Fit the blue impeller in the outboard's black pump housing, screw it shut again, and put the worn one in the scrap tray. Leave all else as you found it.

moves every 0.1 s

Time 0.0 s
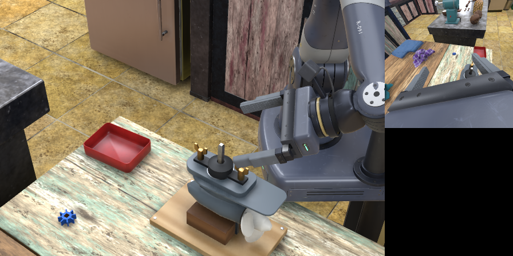C541 R516660428412543520516486598110e567595490

R500500501
R499500503499500499500
R498502505497501497491
R496505508494502494500
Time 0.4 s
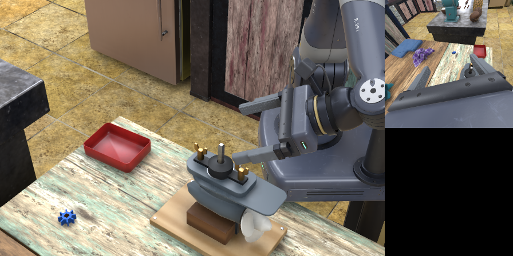C541 R515661429413545520516488598102e567595492

R494507511491504490493
R492509515490505487500
R492510515489506486492
R492510515489506486500
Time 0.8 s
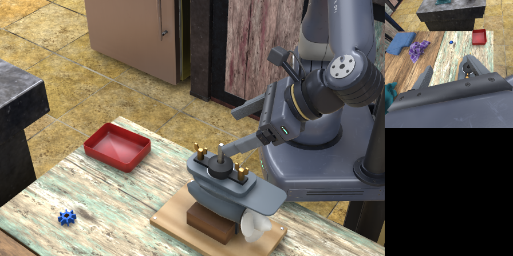C541 R512665434423561518522499598087e566594500

R492510515490506486493
R492509516490507486500
R493509515490508486493
R493509515491508486500
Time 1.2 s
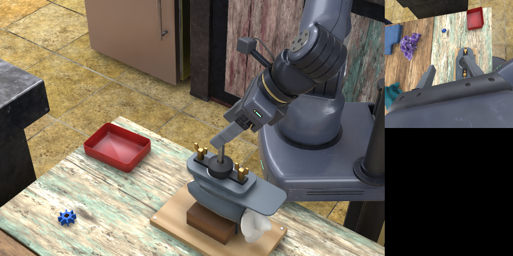C541 R509669441442580513534509594072e567593508

R493509515491508486493
R493509515491508486500
R493508515492509486493
R493508514493509485500
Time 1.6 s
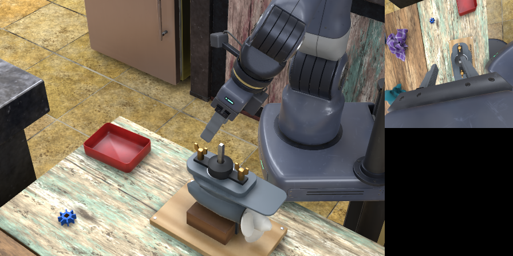C541 R506673447462592509548512587058e568593511

R494508515493509485493
R494508515494509485500
R494507514495509486493
R493507513495509486500
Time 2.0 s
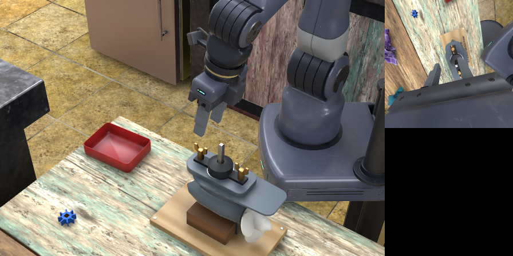C541 R503677452481598504560508580044e567593510

R494507514495509486500
R495505512497508488500
R497503508499505492500
R498502504499503496500
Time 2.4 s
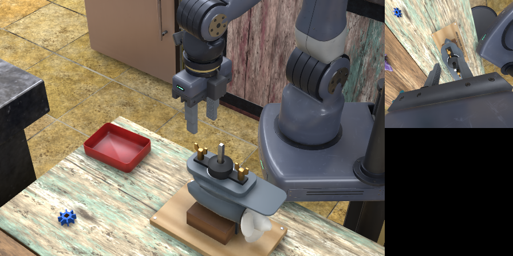C541 R501679457499600500569501572044e564593507

R500501502499501499497
hold
R500499501
hold
hold
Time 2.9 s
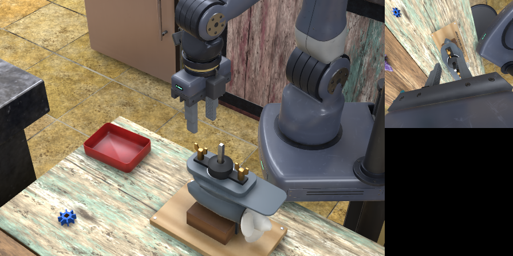C541 R501679457500600500570501572041e563593507

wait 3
R500500502
hold
hold
R500500501500501500500
R500506501501505500500
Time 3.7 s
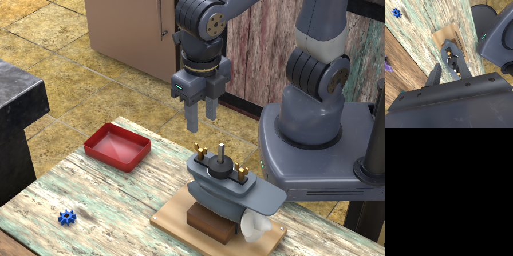C541 R501679458500600500570500572041e564593507

R499513502501510500500
R499524503500514500500
R500533503500518500500
R500532502500519500500
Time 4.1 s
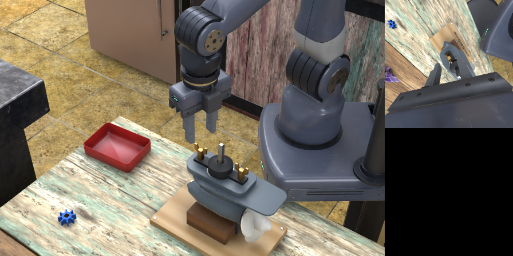C541 R500687458500600500581500559041e560594504

R500527501500518500500
R500517501500516500500
R501509501500516500500
R501503501500530500500
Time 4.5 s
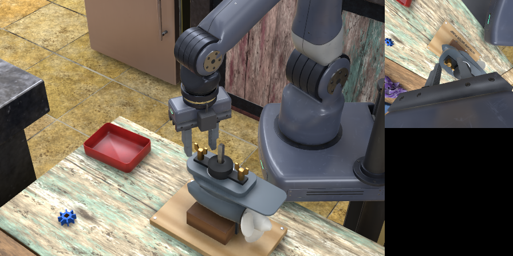C541 R500698458500600500594500533041e557594502

R500501500500546500500
R500500501501554500500
R500499501501554500500
R500499501501546501500
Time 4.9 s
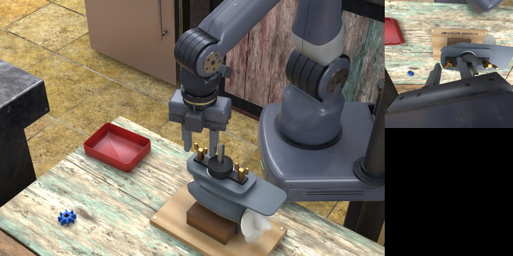C541 R500698458500600500592500461041e556594502

R500499501500536501500
R501500501500520500500
R501500501500507499500
hold
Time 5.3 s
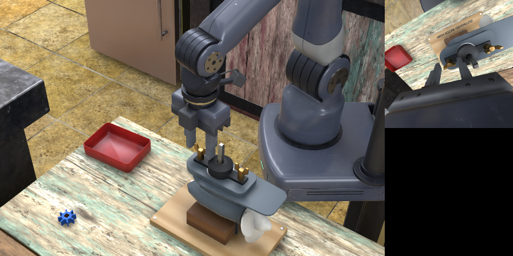C541 R501698458500600500573500432041e557594502

hold
R500500500
R500500499500499501460
hold
R500499501500500500500
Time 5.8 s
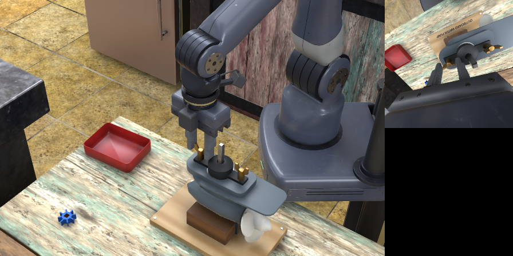C541 R500698458500600500574500432031e557594501

hold
hold
hold
R500499501499496500500
R500499501499477500500
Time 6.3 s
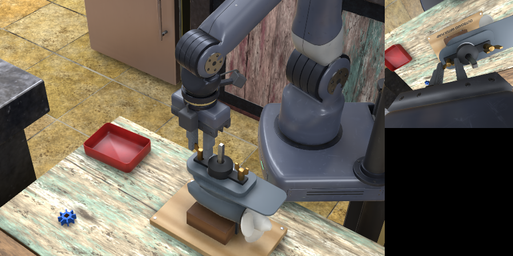C541 R500698458500600500575500434029e557594501

R500499501499456499500
R500499501499446499500
R500499501499445499500
R500499501499450499500
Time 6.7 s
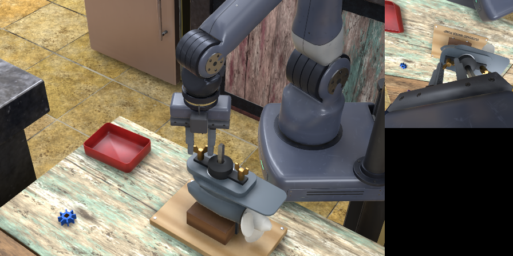C541 R501698458499600501600501499029e557594501

R500499501499459499500
R500499501499475499500
hold
hold
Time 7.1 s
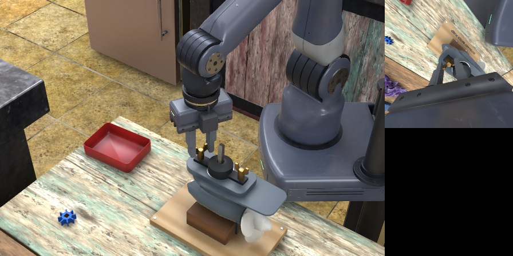C541 R501698458499600500592500538029e557594502

hold
R499499501500500499510
R499499501500500499508
hold
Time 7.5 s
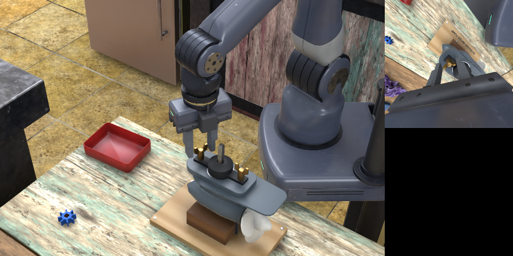C541 R500698458500600500592500538036e556594501

R501500501
R499499505
R497497511
R494496513
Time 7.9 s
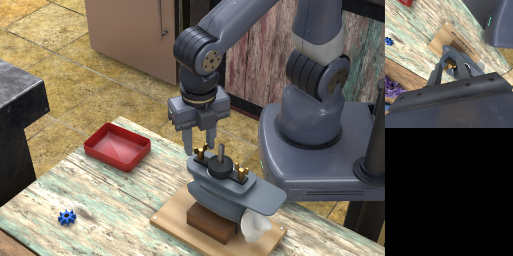C541 R500697460500600500592500538037e557594502

R490496510
R487497504
R485499498
R486500493
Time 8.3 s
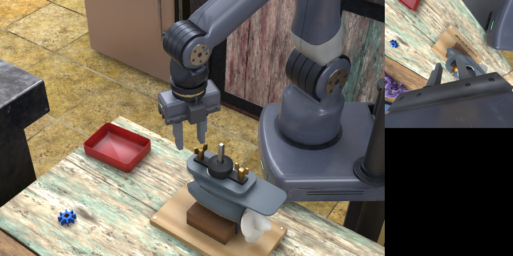C541 R495696462500600500592500538037e554595501

R488500490500501500500
R492499487
R497499484
R503500483
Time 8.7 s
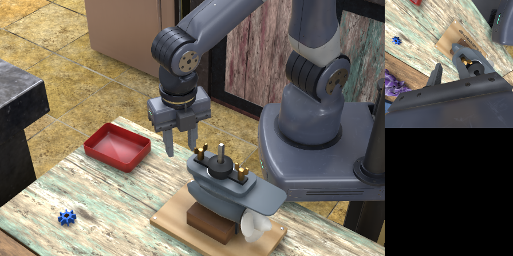C541 R491696456501600500593499537037e550596498

R509500484
R513499488499501501500
R515499495
R515499502
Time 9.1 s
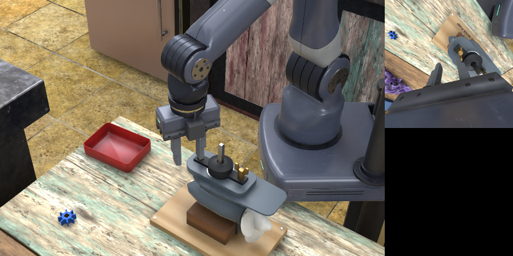C541 R495696451499600500593501537036e552595497

R514499508
R509499514
R504499518500501499500
R498500519
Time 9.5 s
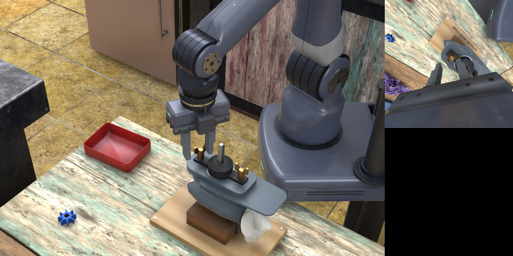C541 R499696455500600500593500536036e556594501

R492500518
R487500514
R485499508
R485499501
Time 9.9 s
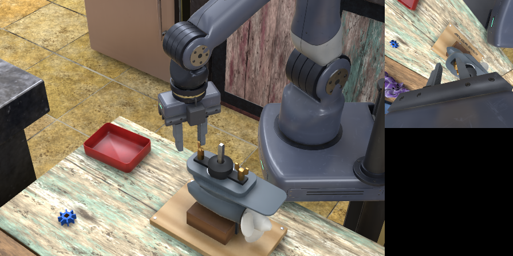C541 R495696461501600500593500536037e554595501

R487499493
R491500488500501501500
R497500484
R503499483
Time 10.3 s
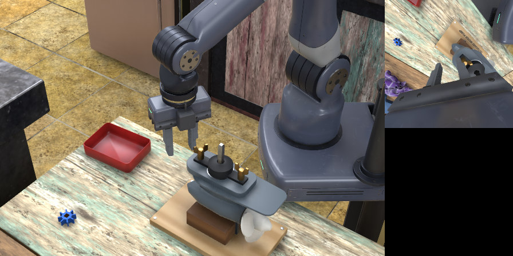C541 R491696457500600500594500535037e551596498

R508499484
R513500488500501500500
R515500494
R515499501
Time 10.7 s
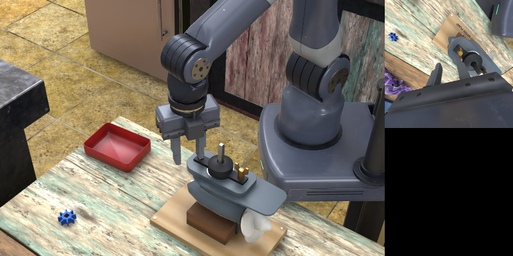C541 R495696451500600500594500534036e552595497

R514499508
R510499513
R504499518
R498499519500501499500
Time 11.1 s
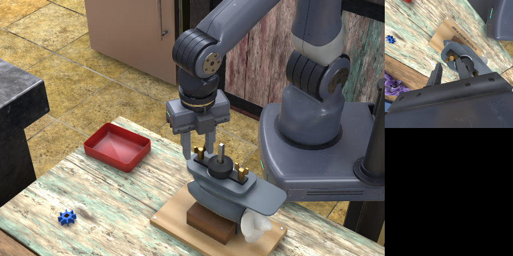C541 R499696456500600500594500534036e556594501

R492499518
R488500514
R485500508
R485500501
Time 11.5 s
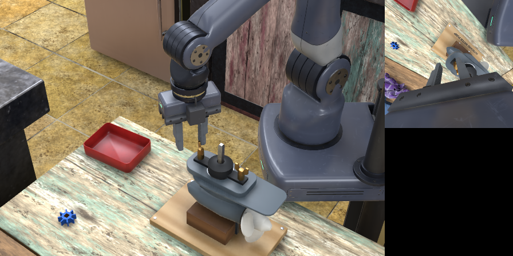C541 R495696461501600500594499534037e555595501

R487500494500501501500
R491500488
R496499484
R502499483
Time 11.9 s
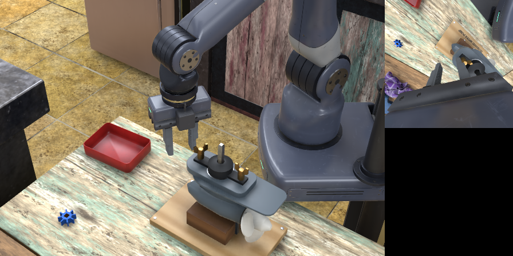C541 R491696457500600500594500533037e551596498

R508499484
R513499488
R515499494
R515499501500501500500
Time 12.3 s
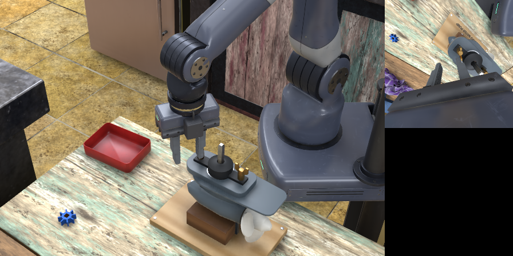C541 R495696451500600500594500533036e552595497

R514500508
R510500513
R505499517
R498499519
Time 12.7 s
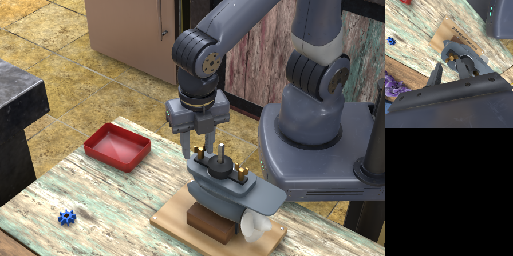C541 R499696455500600500595500532036e556594501

R493499519500501500500
R488500514
R486500508
R486500501
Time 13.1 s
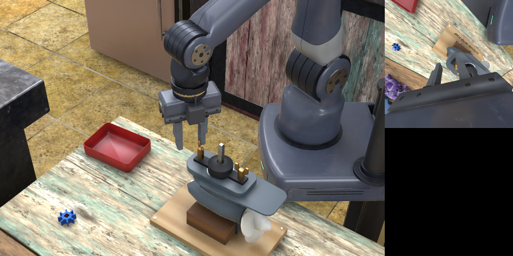C541 R495696461500600500595500531037e555594502

R487499494
R491499489500501500500
R496500484
R502500483
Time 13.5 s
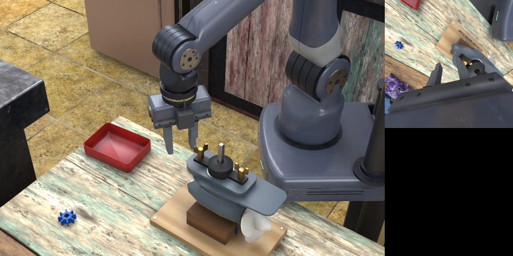C541 R491696457500600500595500530037e551595498

R508500484
R512499488
R514499494
R515499501
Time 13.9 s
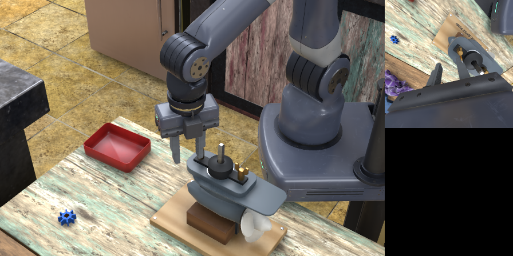C541 R494696451500600500595500530036e552595497

R516499507
R513500511
R509502512
R504503512
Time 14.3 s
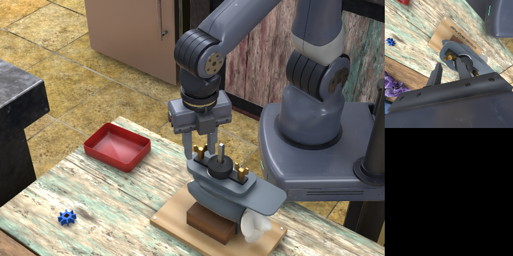C541 R500696455500600500595500530036e556594501

R501503511
R500503509
R499501505500501500500
hold
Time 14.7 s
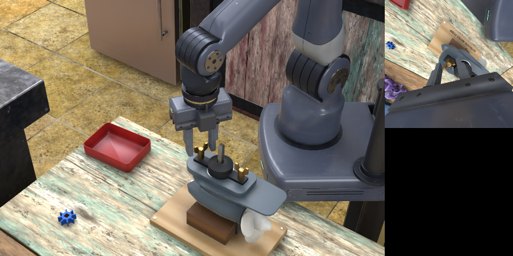C541 R500697458500600500595500530037e557594502

hold
hold
R501499501500500500464
hold
hold
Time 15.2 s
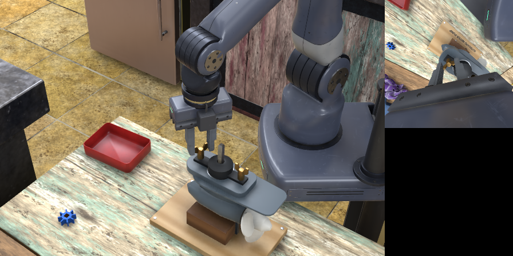C541 R501697458500600500596500530029e557594502

hold
hold
hold
R500500501500487500500
R500500501499465500500
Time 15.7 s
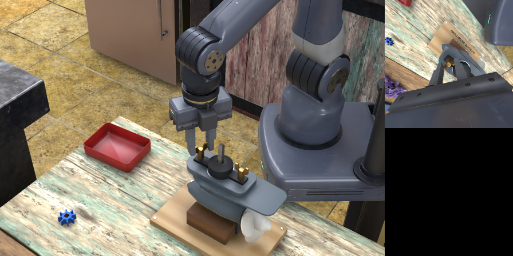C541 R500697458500600500590500544028e557594502

R500500500499454500500
R500500500499457500500
R500499501500469500500
R500498501500485500500
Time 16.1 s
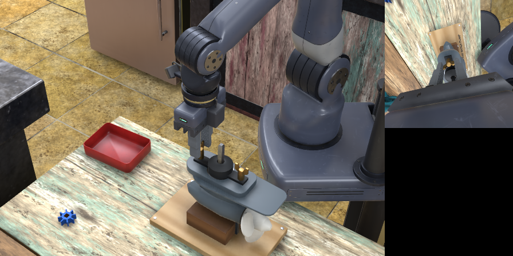C541 R500697458500600500554500584028e557594502

R500496501
R500495501
R500496501
hold
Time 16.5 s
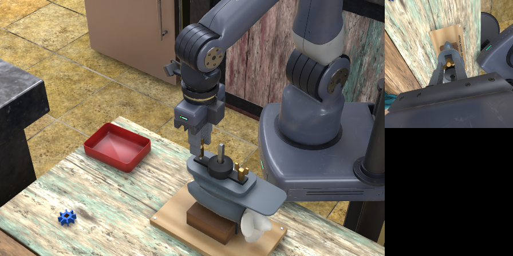C541 R500695458500600500554500584028e558594502

hold
hold
R500493501500505500500
R500485500500510500500
R500473500500515500500
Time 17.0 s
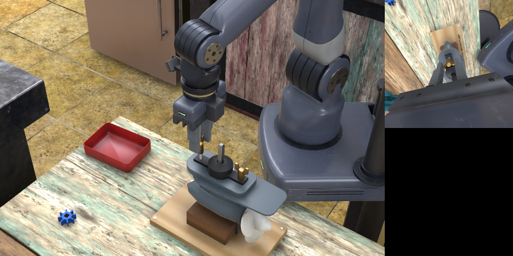C541 R500692458500600500560500580028e559594503

R502465500500518500500
R512464495500519500500
R524471488500519500500
R534483482500519500500
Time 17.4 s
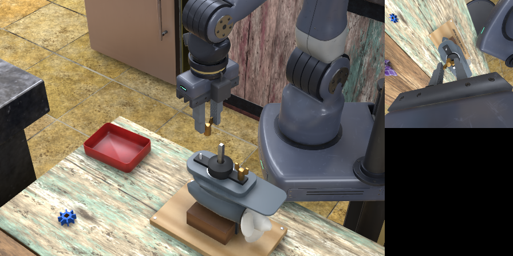C541 R505678455499600500580501561028e565593508

R541494479500519499500
R544499478500519499500
R545501477500519499500
R543505478499519499500
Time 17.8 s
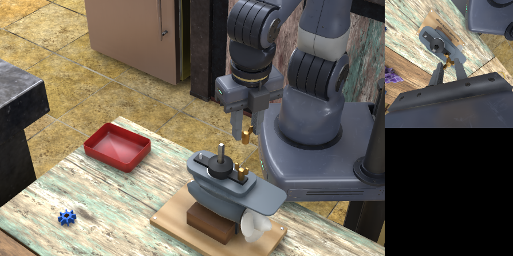C541 R521677447500600500592500539028e569593512

R540512480499520499500
R531523484500520499500
R521533489500519500500
R510538495500519500500
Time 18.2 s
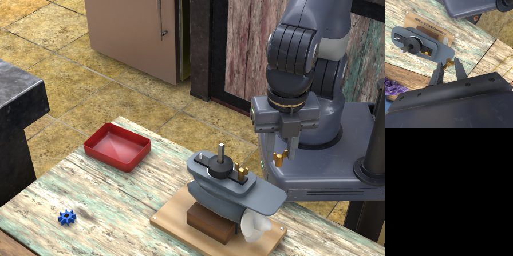C541 R537686438500600499600500508028e567593509

R503539500500520499500
R500533501499519499500
R499525501499518500500
R500515502500516500500
